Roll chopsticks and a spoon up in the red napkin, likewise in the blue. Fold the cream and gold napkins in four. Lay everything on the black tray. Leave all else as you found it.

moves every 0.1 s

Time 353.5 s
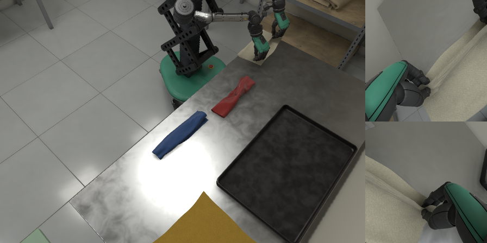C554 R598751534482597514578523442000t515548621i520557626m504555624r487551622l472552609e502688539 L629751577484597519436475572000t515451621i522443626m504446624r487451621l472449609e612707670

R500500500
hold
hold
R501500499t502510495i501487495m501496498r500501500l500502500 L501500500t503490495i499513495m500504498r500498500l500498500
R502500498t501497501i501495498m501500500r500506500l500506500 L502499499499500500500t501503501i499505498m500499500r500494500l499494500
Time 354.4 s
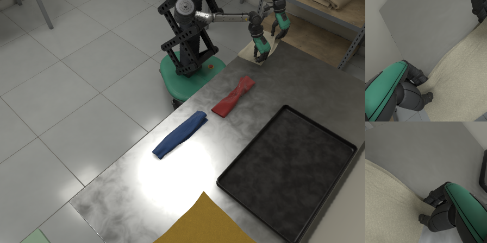C554 R599751533484598512579520442011t515534625i521560625m504559625r487560622l473561609e503689539 L630751575486598517435478573009t515465624i521441626m504441626r487441621l472439609e612707670

R505499497497500497500t500495500i500505500m500505500r500505500l500506500 L505499496497500497500t500506501i500494500m500494500r500494500l500493500
R505499496497500496500t500499500i500502500m500503500r500503500l500503500 L506499496497500497500t501500500i500498500m500499500r500498500l501498500
R505500496497500496500t500495500i500506500m500506500r500506500l500506500 L506500496496500497500t500505500i500494500m500495500r500494500l501494500
R506500495497500496500t500498500i500502500m500502500r500502500l500502500 L506500496496500497500t500501500i500499500m500499500r500498500l500499500
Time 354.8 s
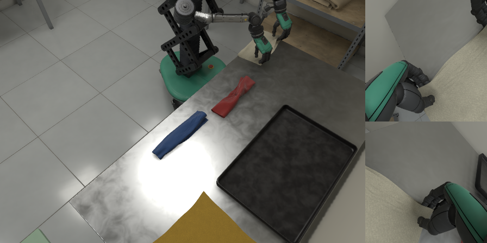C554 R602751531489599508580514441020t515530624i521564625m504564625r487565622l473567609e502689539 L633751573490599512435484574019t515470625i521436625m504436626r487436621l473433609e612707670

R507500495497500496500t500496500i500504500m500504500r500504500l500504500 L506499495496500497500t500505500i500495500m500495500r500495500l500496500
R508499494497500495500m500502500 L507498494496500497500t500501500i500499500m500498500r500499500l500499500
R508497494497500496500t500496500i500504500m500504500r500504500l500504500 L508497493496501496500t500504500i500496500m500496500r500496500l500496500
R508496494497500496500i500502500m500502500r500502500l500502500 L508497493496502496500t500501500i500499500m500499500r500499500l500498500
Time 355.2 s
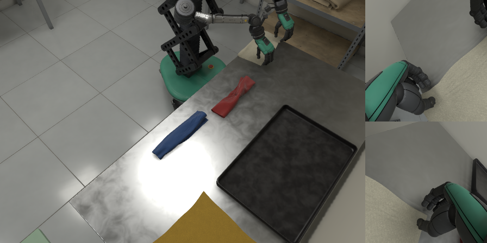C554 R605751528495600504580506441028t515526624i521568625m504568625r487569622l473571610e503690540 L636751571495600506435492575026t515474625i521432625m504432625r487432621l472430609e612707670

R507496495497500496500t500497500i500503500m500503500r500503500l500503500 L507496495497502497500t500504500i500497500m500497500r500497500l500496500
R504495496497500496500e499497498 L506494498496502497500
R500492498498500497500i500501500m500501500r500501500 L505491502495504497500i500498500
R497487498498500497500 L505489505495506497500
